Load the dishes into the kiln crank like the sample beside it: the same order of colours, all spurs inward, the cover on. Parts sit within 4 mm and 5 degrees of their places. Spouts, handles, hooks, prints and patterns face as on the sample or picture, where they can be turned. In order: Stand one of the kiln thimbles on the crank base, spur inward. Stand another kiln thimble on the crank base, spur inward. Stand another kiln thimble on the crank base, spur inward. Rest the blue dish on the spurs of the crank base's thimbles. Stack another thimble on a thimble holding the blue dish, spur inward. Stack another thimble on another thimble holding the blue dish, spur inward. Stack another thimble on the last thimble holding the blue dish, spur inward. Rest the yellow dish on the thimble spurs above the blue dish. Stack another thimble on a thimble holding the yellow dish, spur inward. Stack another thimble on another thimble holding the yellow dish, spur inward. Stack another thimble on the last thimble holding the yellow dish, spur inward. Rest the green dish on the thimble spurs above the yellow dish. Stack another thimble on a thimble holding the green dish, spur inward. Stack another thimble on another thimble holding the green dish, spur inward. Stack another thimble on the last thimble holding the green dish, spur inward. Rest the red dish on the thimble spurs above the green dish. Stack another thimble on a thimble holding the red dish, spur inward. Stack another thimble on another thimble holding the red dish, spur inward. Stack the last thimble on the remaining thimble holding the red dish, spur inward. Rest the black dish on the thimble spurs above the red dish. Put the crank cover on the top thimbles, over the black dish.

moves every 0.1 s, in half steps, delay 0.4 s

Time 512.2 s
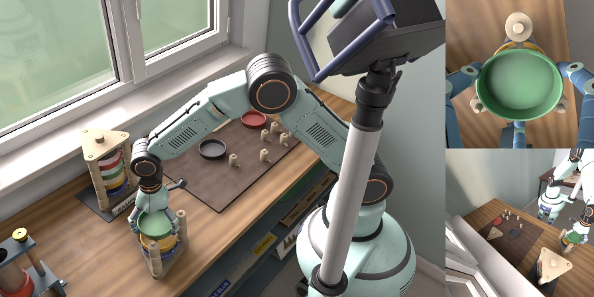C542 R455724416501600500497500400101t500440646i551529647m451528647e525609421

hold
hold
R498500499t500507500i491494500m510494500
Rt500502500i497498500m503498500
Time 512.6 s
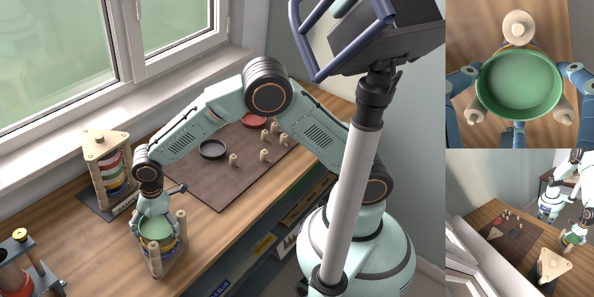C542 R455728416501600500497500400101t500440646i551529647m451528647e523611421

R500500500t500499500i501501500m499501500
Rt500497500i503502500m497502500
Rt500495500i504503500m496502500
Rt500490500i509505500m490506500
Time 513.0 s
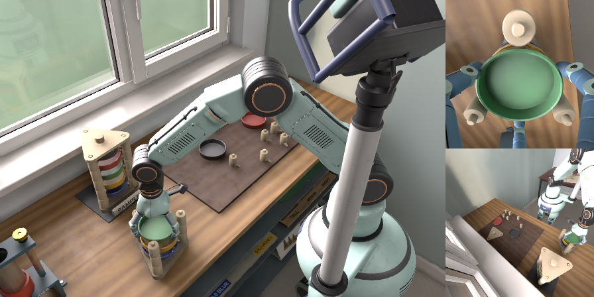C542 R455728416500600500497500400101t500440646i551529647m450528647e523612421

Rt500493500i506504500m492505500
hold
hold
hold
hold
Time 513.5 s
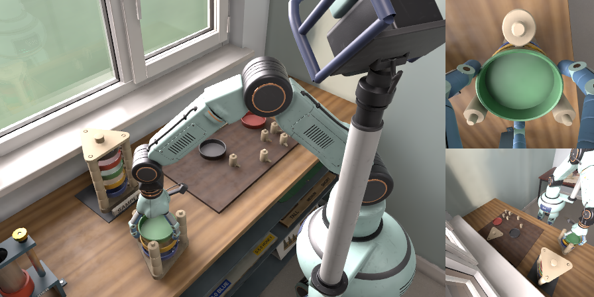C542 R455728416500600500497500400114t500434646i556532647m445531647e523612421

Rt500501500
R500496500
R500480500
R502462501
R506450508
R511446521500502500500t500506500i495497500m505497500
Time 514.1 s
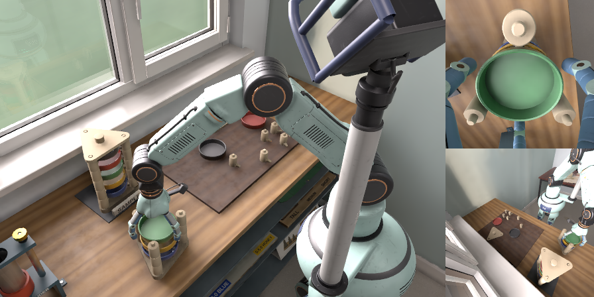C542 R455728416500600500497500400123t500430646i560535647m440534647e523612421

R527458545500506500500t500512500i490494500m510494500
R540470567500510500500t500511500i490494500m510494500
R548488582500512500500t500508500i490494500m510494500
R551500587501514498500t500504500i490494500m510494500
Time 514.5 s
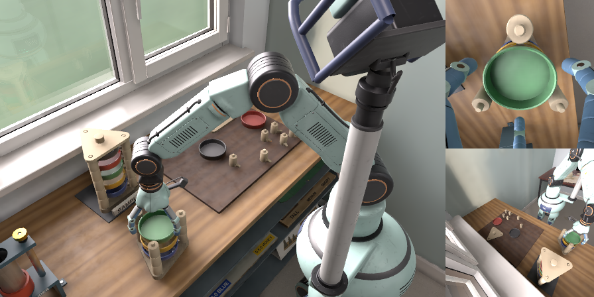C542 R456720417500600500497500400123t500431646i560535647m440534647e527608421

R552508589501514498500t500504500i490494500m511494500
R551512587500514500500t500506500i490494500m511494500
R554514587500514500500t500508500i490494500m511494500
R552516589501514498500t500508500i490494500m510494500
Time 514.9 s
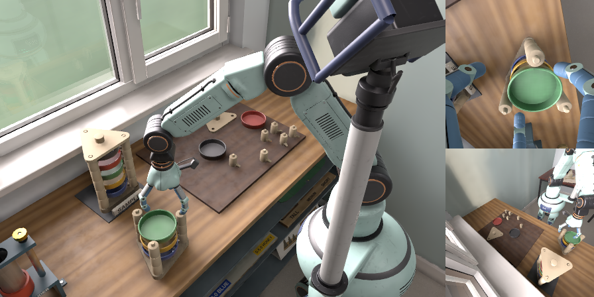C542 R464714430500600500490500400098t500443646i549528647m450528647e535601427

R552518589501514498500t500512500i489494500m511494500
R552522586501514498500t500512500i490495500m509495500
R551524587501514498500t500512500i495497500m505497500
R551524585501514498500t500512500i497498500m503498500
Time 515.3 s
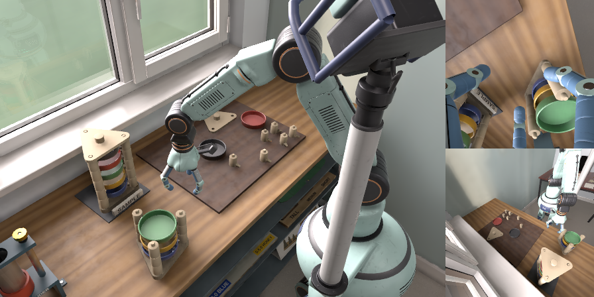C542 R475716450500600500480500402075t500449646i537521647m463521647e541598435

R551526587502514501500t500502500i495497499m505497499
R552526586502514501500t500503500i499499500m501500500
R554526587501516498500t500503500i496498499m504498499
R551526585501514498500t500507498i493496497m507496497
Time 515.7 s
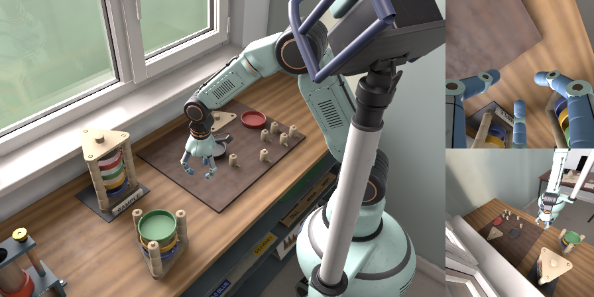C542 R487721469500600500469500405049t500463646i526515647m474515647e544599443

R549526586501514498500t500501500i499500500m501500500
R549528586500514500500t500500501i503502501m496502501
R546534578502512501500
R541538568503510500500
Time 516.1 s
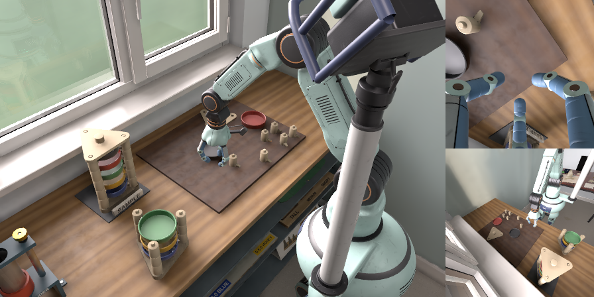C542 R498726488500600500458500409041t500470646i524514646m477514646e547601453

R528536546
R513532525
R503518508
R502506501
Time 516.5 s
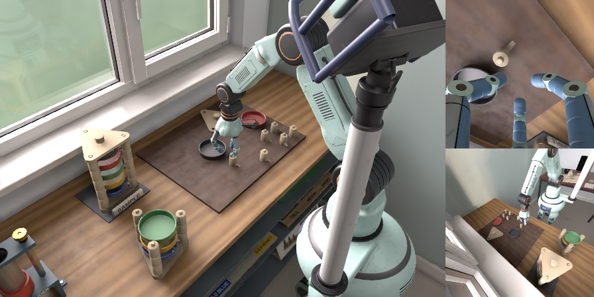C542 R509733507499600499450499414039t500472647i523514646m477514646e549606464

R501500498500502500500
hold
R500502500
R500514500
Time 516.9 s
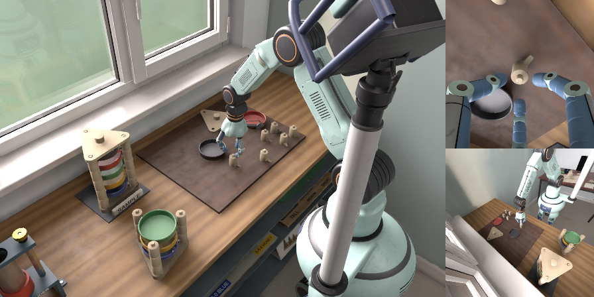C542 R513740513500600500448500415041t500472647i524514647m475514646e548610470

R500528500
R500540500
R500546500t500506499i496497500m504498500
R500538500
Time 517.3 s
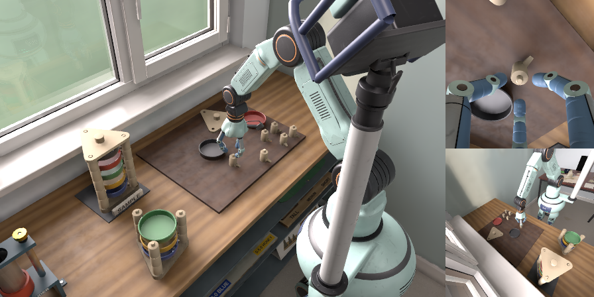C542 R513740513500600500447500415041t500472647i524514647m475514646e548610470

R500526500t500506500i496497500m504498500
R500512500t500504500i496498500m504498500
R500504500t500504500i496498500m504498500
Ri495498500m504498500
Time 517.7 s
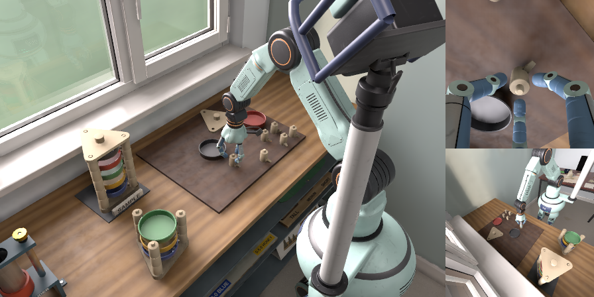C542 R513746513500600500447500415040t500472647i524514647m475514646e545615474

Rt500501499i498499499m501499499
Rt500509496i488493494m512493494
Rt500518491i478487486m522487487
Rt500523487i472483480m528484481
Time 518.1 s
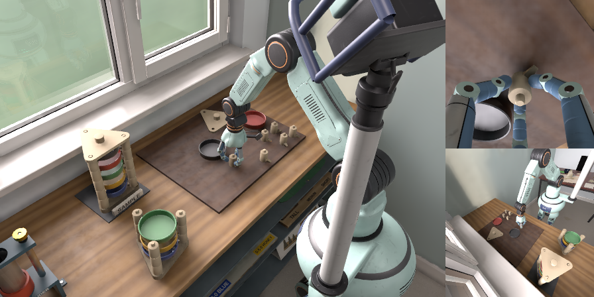C542 R513751513500600500447500415028t500479647i519511647m481511647e544617475

hold
R500496500t500522488i473484482
R500480500t500521489m527484482
R501458498
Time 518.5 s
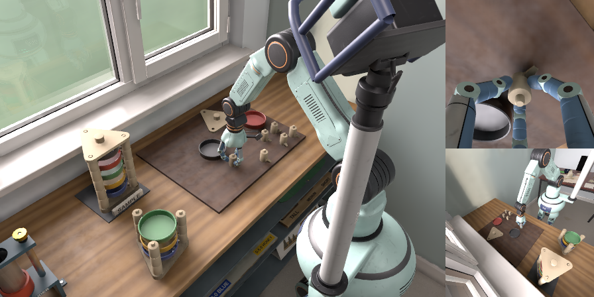C542 R513751513500600500447500415024t500481646i517510646m482510646e544617475

R497436495
R488422487
R472424468500498500500
R457430449500496500500
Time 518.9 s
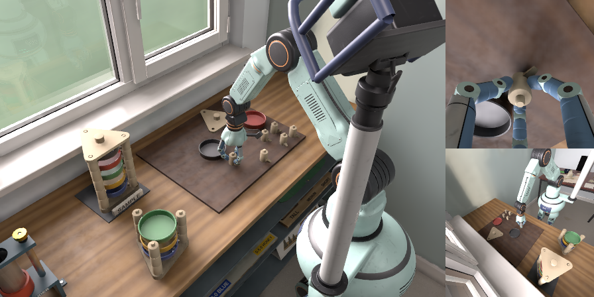C542 R513748513500600500447500415023t500481645i517510646m482510646e545616474

R445446435500496500500
R437458426498496499500
R437468423498496499500
R434474423499496502500
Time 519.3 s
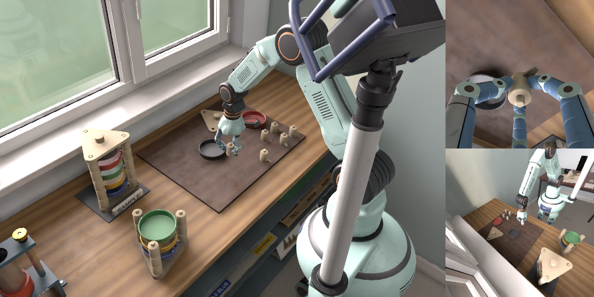C542 R509732508500600500448500415023t500481645i517510646m482510646e549607466

R434476421499496502500
R434474421500496500500
R433474419500496500500
R433476422499496502500
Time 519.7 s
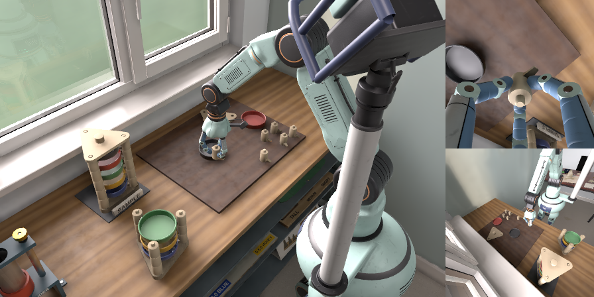C542 R497724494500600501450501413023t500481645i517510646m482510646e547602455

R433476422499496502500
R434474421499496502500
R433474419497496500500
R436476422497496500500
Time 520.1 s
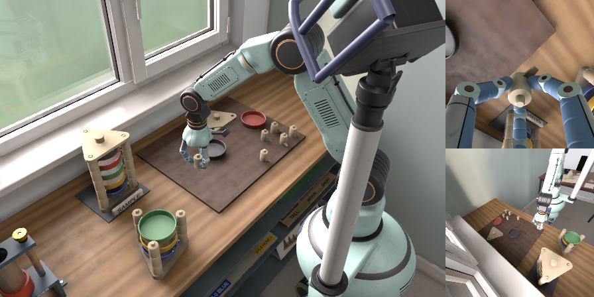C542 R483718477500600501453501412023t500481645i517510646m482510646e542601446

R434476421499496502500
R434474421
R434474421500496500500
R434476423
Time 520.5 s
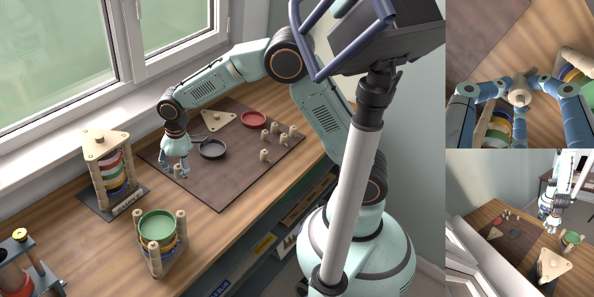C542 R466712457500600500456500410023t500481645i517510646m482510646e537602439

R437482426499496502500
R445488435
R460496452
R474504469
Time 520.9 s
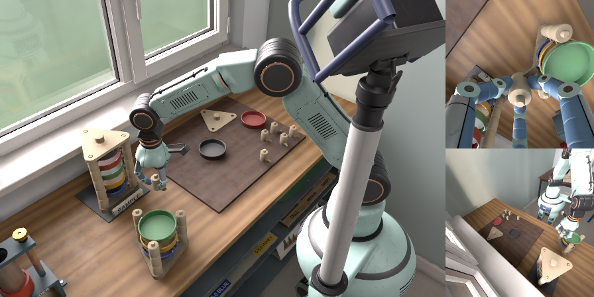C542 R452707440501600501458501409023t500481645i517510646m482510646e530606431

R486506485
hold
hold
R502498501
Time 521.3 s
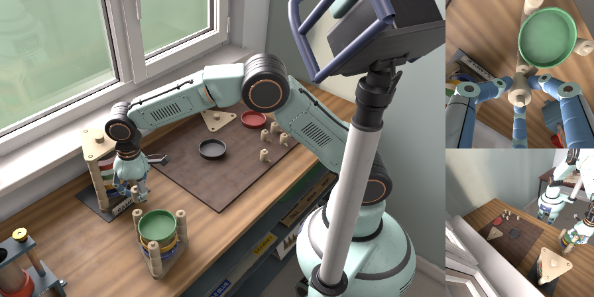C542 R441705427500600501460501408023t500481645i517510646m482510646e523612425

hold
hold
R500516500500496500500
R500532500500492500500
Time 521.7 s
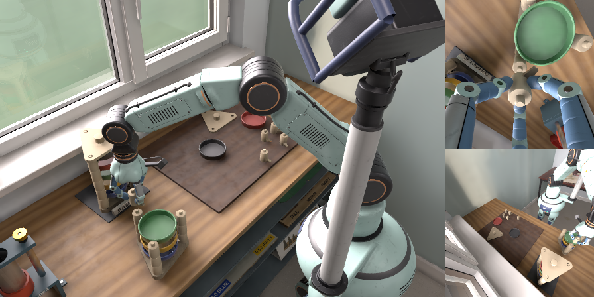C542 R440705426500600500460500408023t500481645i517510646m482510646e521614424

R500538500500492500500
R500534500499494502500
R502528501
R502522501
R500516500
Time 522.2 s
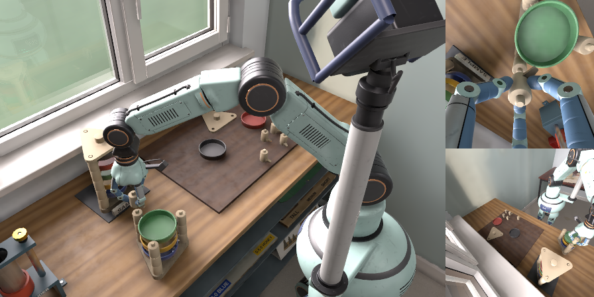C542 R440709426500600500462500407023t500481645i517510646m482510646e521614424

R500514500
R500510500
hold
hold
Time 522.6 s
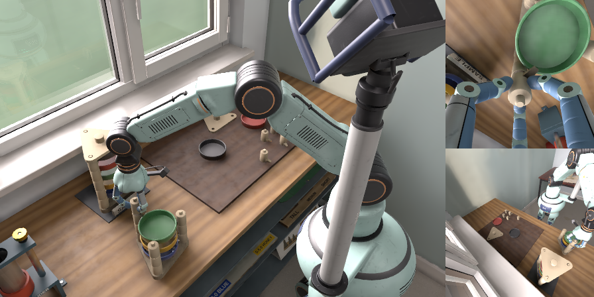C542 R440715426499600500465499406023t500481645i517510646m482510646e519616425

Rt500511495i486491492m515491492
R500502500t500499500i499500500m501500500
Rt500498500i502501500m498501500
R500498500t500496500i503502500m497502500
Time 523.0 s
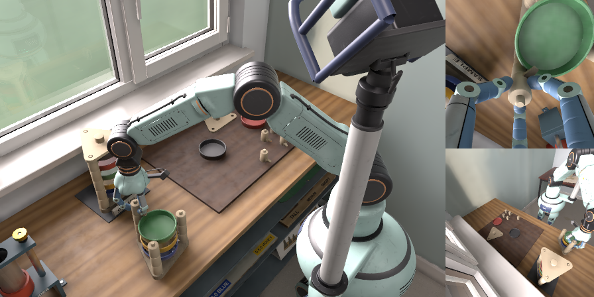C542 R440717426499600500465499406024t500481645i517510646m482510646e519617425

R500480500t500494500i506503500m495503500
R502460501t500493500i506503500m495503500
R508448509t500495501
R518448522
R537456546
R555472565
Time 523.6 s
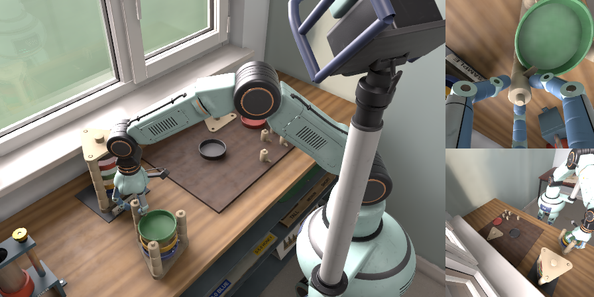C542 R440715426499600500465499406032t500476646i521512646m479512646e519616425

R566488577
R567500581501500498500
R570508583
R569512582
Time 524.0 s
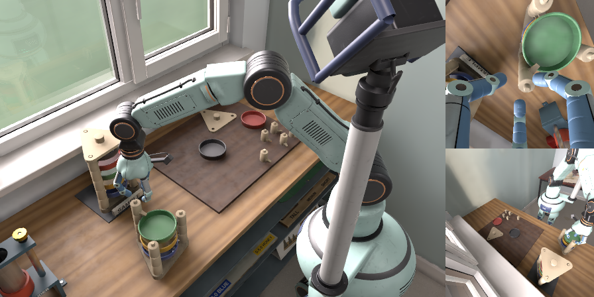C542 R444705431499600500465499406042t500471647i525514646m475515646e525610427

R567514581501498498500
R569516582
R569518579
R569520579
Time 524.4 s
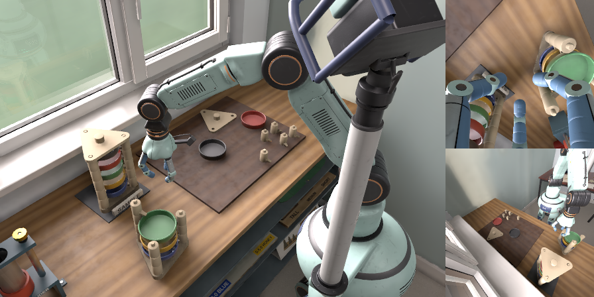C542 R459704449499600500465499406042t500471647i525514646m475515646e536602434

R566522579
R567524581
R567524581
R569526582
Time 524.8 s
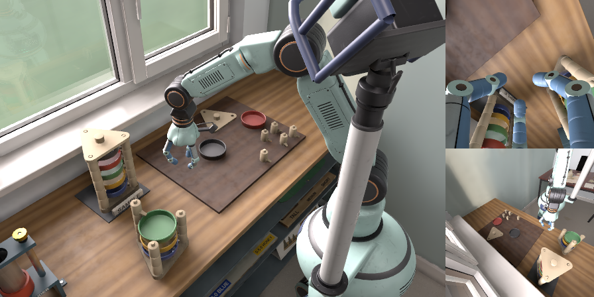C542 R475708467499600500466499406042t500471647i525514646m475515646e543598441

R570526581
R569524579501500498500
R566524579
R566524579
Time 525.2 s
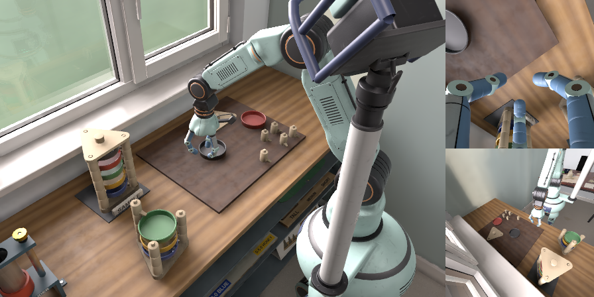C542 R489713484499600499466499406042t500471647i525514646m475515646e548598448

R567524578
R567524578
R569524579
R569524579501500498500
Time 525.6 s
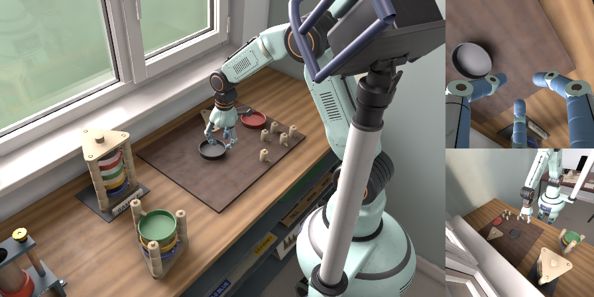C542 R503718500499600499466499406042t500471647i525514646m475515646e552599457

R566524579
R566526579
R567526578
R567526578503498497500
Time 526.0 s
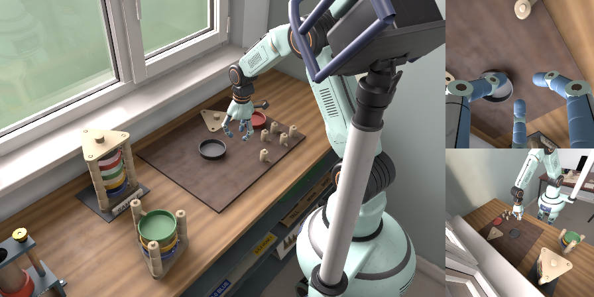C542 R520724519499600499466499406042t500471647i525514646m475515646e556603467

R563532574
R554536563
R537536543
R520532523
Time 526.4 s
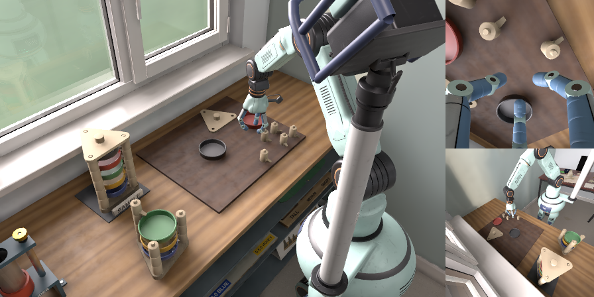C542 R534729537499600499466499406042t500471647i525514646m475515646e561609478

R508518509
hold
R500500500
hold
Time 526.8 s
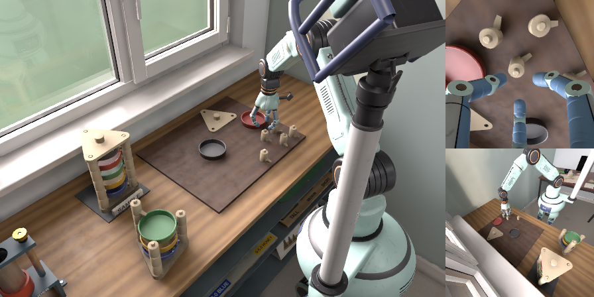C542 R546737550500600500467500406042t500471647i525514646m475515646e565618488

R500502500
R498514499
R497528497499502502500
R496542499
R499548502t500505500i496498501m503498501
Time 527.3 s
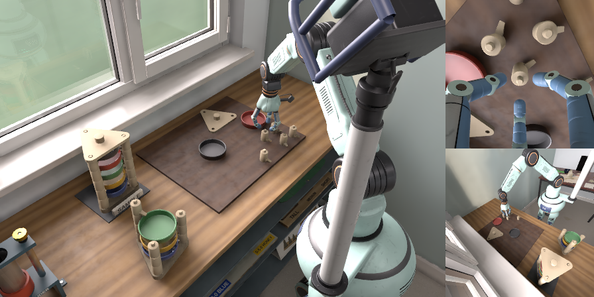C542 R547739552500600500467500406042t500471647i525514646m475515646e566619489

R500540500
R501528498t500505500i496498500m504498500
R500512500t500505500i495497500m505497500
R500504500t500505500i495497500m505497500
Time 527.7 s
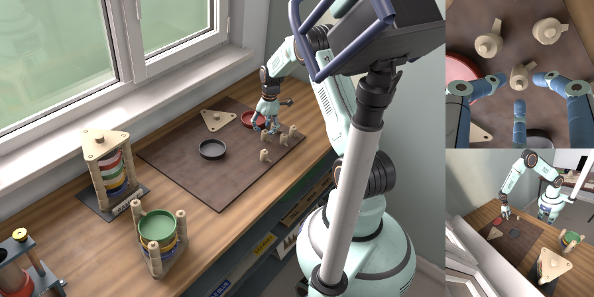C542 R546745551500600500466500406042t500471647i525514646m475515646e565623491

Rt500505500i495497500m505497500
Rt500501500i499500500m502499500
Rt500509496i488493494m511493494
Rt500517491i478487487m522487487
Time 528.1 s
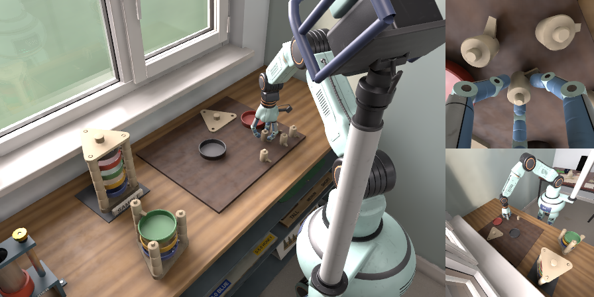C542 R547751551500600500466500406033t500477647i521512647m478513647e564626494

Rt500524487i470483480m529483480
Ri471483480m528484481
R500496500t500522488
R500480500
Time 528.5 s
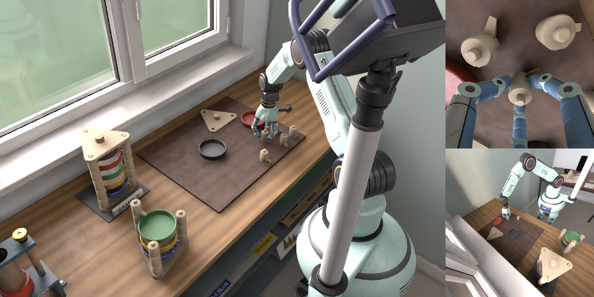C542 R547751551500600500466500406025t500480647i518510647m482510647e564626494

R498458499
R497436495500502500500
R492422485500506500500
R479424466500516500500
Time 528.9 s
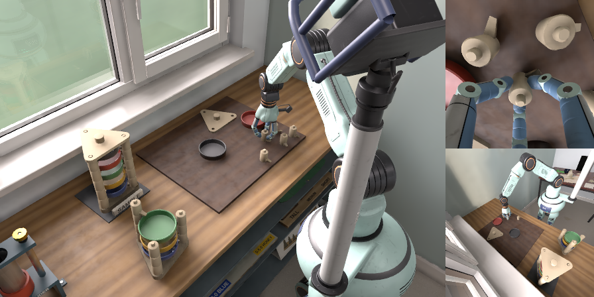C542 R547751551500600500466500406023t500481646i517510646m482510646e564626494

R470432447500528500500
R460446433500534500500
R454458425499536502500
R452470421497536500500
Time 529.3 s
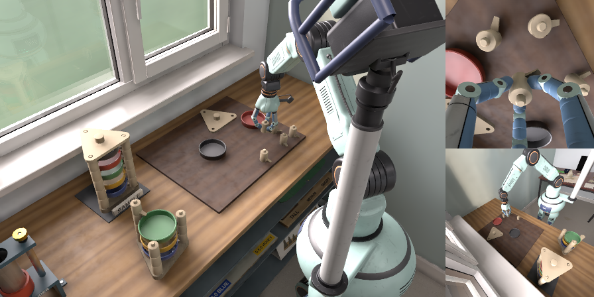C542 R545736549500600500462500407023t500481646i517510646m482510646e565618488

R452474421497536500500
R449476418499536502500
R451476417499536502500
R452476418497536500500
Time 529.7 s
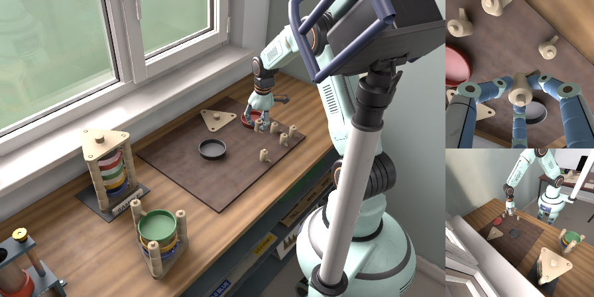C542 R536725534499600501440500420023t500482646i517510646m482510646e563606475

R452476421497536500500
R452478421500536500500
R451476417500536500500i472482480m528486482
R451476417499536502500
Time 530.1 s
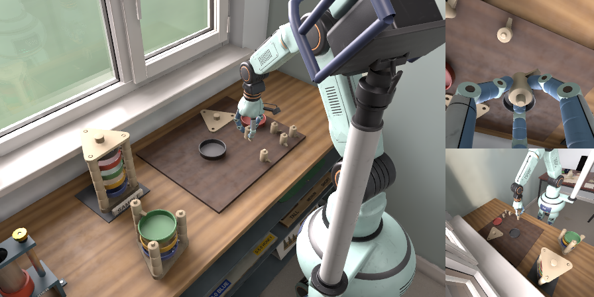C542 R525720515500600501420500440023t500482646i517510646m482510646e561599463

R449476418499536502500
R452476421497536500500
R452476421497536500500
R451476419499536502500
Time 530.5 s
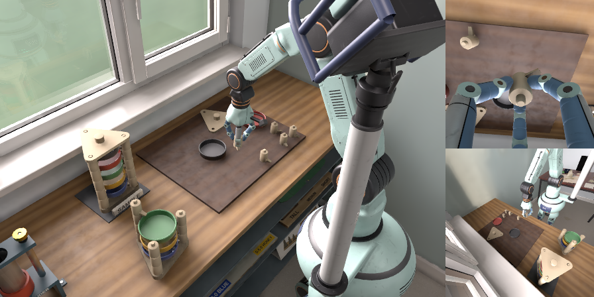C542 R515715498500600501407501464023t500482646i518510646m483510646e560594452

R451476417499536502500
R452476418497536503500
R451476419497536503500
R451478419497538500500
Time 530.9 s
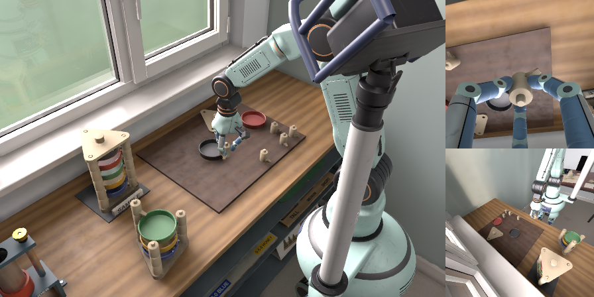C542 R504709480501600501400501490023t500482646i518510646m483510646e559591443

R451480419497538500500
R451482419499536502500
R449484415499536502500
R449488415499536502500
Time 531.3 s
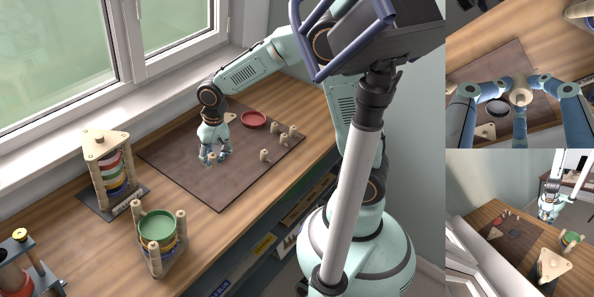C542 R493704461500600500402500518023t500482646i518510646m483510646e558590436

R449494415497536500500
R452504421497532500500
R459514429499526502500
R474522453499514502500
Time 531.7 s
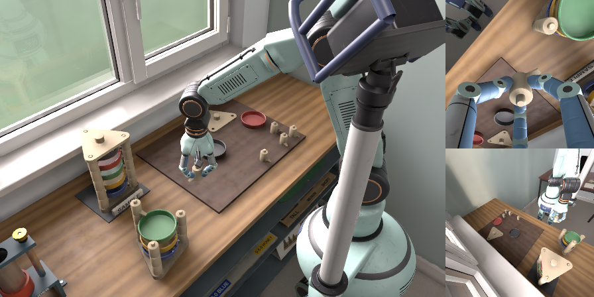C542 R484701446500600500409500541023t500482646i518510646m483510646e555590431

R486526477499506502500
R494518492
hold
hold
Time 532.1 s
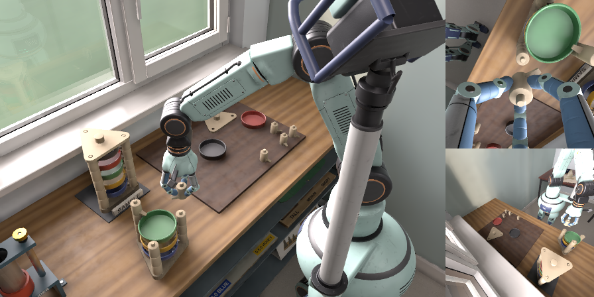C542 R473702427500600500422500563023t500482646i518510647m483510646e547593426

hold
R503516500
R503532500499502502500
R502538501
